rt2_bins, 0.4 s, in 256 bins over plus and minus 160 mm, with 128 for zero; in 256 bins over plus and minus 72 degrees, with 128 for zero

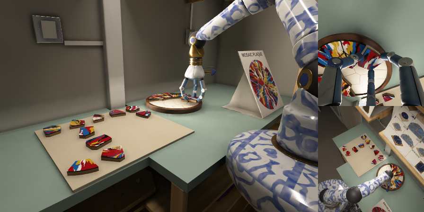R 525 -159 55, -1 0 -100, -45 89 1, 50, tips 0 -32 146, 29 17 147, -29 17 147. Base. Camera 28 541 294, 68 -66 -32, -69 -72 1

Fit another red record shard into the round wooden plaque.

0 129 128 125 128 128 128 192 128 128 128 128 128 128 128 127 128 128 128 128
